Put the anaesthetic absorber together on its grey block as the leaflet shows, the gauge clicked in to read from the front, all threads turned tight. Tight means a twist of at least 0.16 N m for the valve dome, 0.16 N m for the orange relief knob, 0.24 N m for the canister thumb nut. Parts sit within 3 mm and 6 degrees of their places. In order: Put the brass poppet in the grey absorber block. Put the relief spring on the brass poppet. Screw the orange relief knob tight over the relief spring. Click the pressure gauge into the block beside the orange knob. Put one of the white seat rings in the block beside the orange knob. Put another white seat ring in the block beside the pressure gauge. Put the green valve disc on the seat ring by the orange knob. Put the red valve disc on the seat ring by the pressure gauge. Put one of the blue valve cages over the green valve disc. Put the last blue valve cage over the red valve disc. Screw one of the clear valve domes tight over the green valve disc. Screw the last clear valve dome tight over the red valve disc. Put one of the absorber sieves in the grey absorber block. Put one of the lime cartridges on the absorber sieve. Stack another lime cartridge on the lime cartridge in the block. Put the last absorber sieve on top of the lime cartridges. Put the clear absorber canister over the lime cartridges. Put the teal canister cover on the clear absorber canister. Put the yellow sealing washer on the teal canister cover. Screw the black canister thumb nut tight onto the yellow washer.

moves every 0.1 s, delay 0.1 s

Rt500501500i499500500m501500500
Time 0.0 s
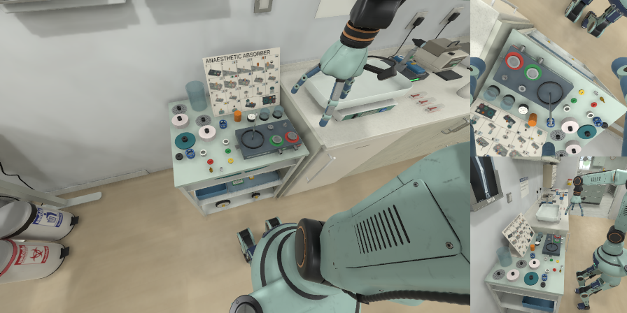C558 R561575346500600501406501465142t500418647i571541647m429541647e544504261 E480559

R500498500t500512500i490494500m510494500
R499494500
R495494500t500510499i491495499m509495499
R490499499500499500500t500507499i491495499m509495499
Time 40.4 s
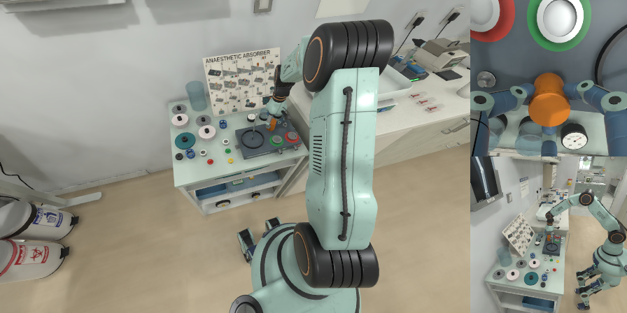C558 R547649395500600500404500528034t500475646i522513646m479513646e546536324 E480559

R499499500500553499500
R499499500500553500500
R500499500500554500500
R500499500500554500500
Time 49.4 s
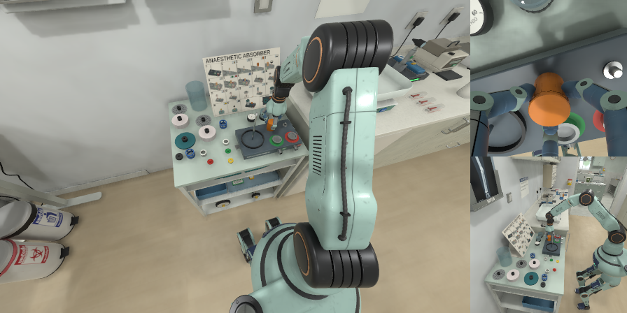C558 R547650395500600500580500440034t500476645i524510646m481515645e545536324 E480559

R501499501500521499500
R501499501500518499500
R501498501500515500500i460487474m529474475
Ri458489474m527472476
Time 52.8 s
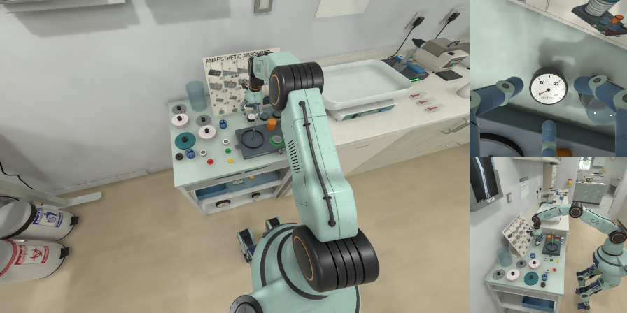C558 R524655418500600500600500510063t500460646i535520647m466520647e535560338 E480559

R500517500t500504500i496498500m503498500
R500516500t500508498i490494497m510494497
R500513500t500503500i497498500m503498500
R500507500t500509498i488493497m511493497
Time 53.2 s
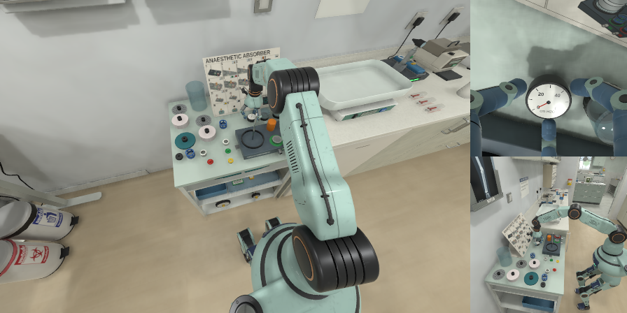C558 R524662418500600500600500510050t500466646i528516645m472517645e535564339 E480559

R500502500t500498501i503502501m497501501
hold
Rt500503499i495498499m504498499
Rt500518494i478487491m522488491
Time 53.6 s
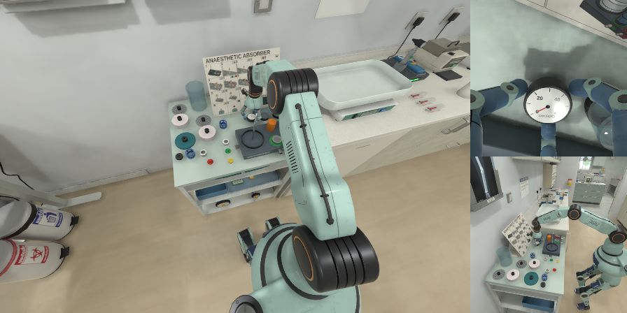C558 R524662418500600501600500510051t500466646i529517646m471517646e535564339 E480559

Rt500529488i465480481m534480481
Rt500530486i464479477m536479477
Rm535480478
hold
hold
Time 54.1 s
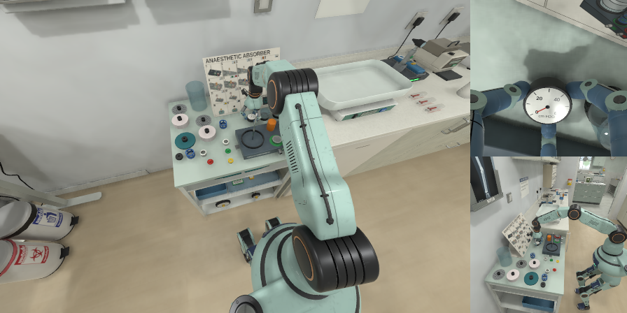C558 R524662418500600501600500510044t500469645i525515645m475515645e535564339 E480559

R501487500m534479478
R504474501
R516463503500502500500
R529459503499504500500
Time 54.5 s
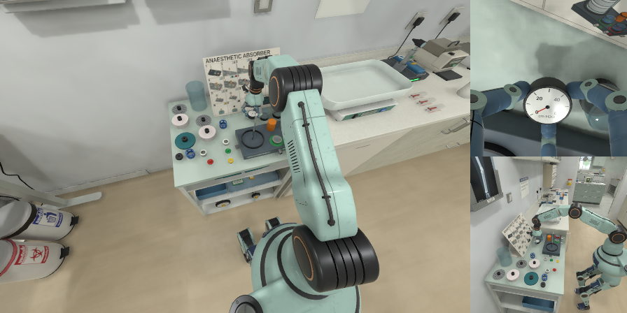C558 R527652419500600501600500509044t500469645i525515645m475515645e537559338 E480559

R542464498499507500500
R550473491500509500500
R551485481500509500500
R551494472500509500500
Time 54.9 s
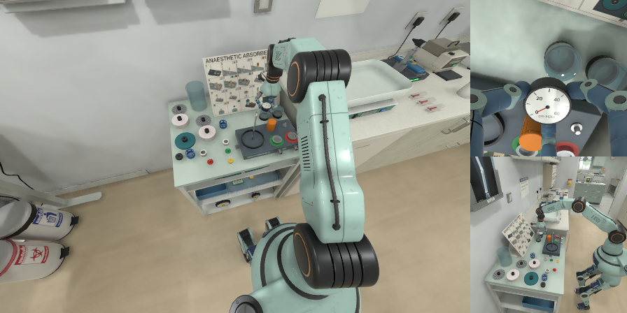C558 R547640414500600500600500497044t500469645i525515645m475515645e546548333 E480559

R548500468500509500500
R544504468499509500500
R531511476499506500500
R517516487499504499500
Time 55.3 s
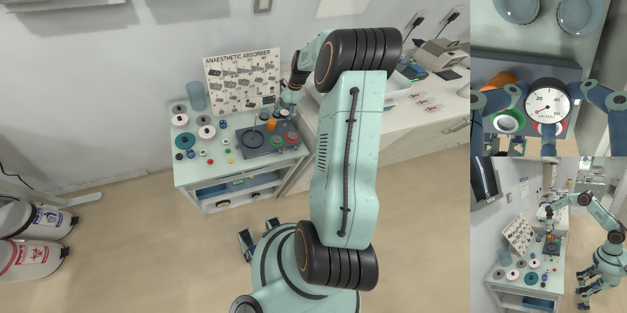C558 R566643402499600501599501484044t500469645i525515645m475515645e554539326 E480559

R507512495
hold
R500500499
hold
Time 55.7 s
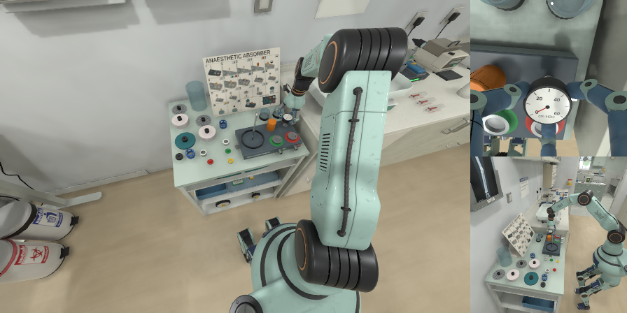C558 R568646400500600500598500483044t500469645i525515645m475515645e555539327 E480559

R500500500
R500503500
R501506500
R501508500
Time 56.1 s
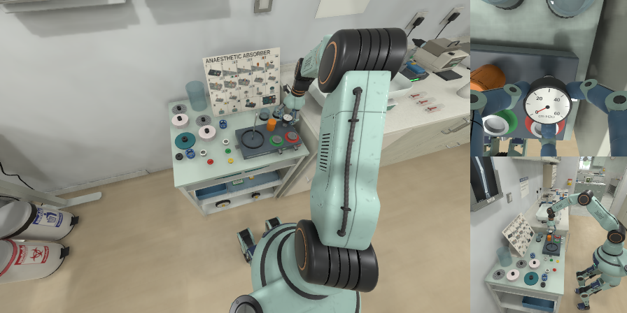C558 R568647400500600500598500483044t500469645i525515645m475515645e555540327 E480559

R500508500
R500506500
R500502500
hold
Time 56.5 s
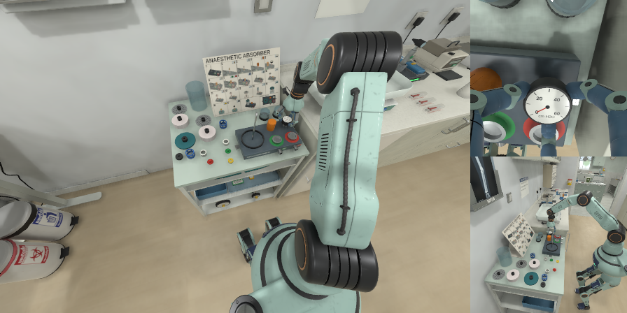C558 R568650400500600500598500483044t500469645i525515645m475515645e555541328 E480559

hold
R500505500
R500510500
R500512500
R500513500
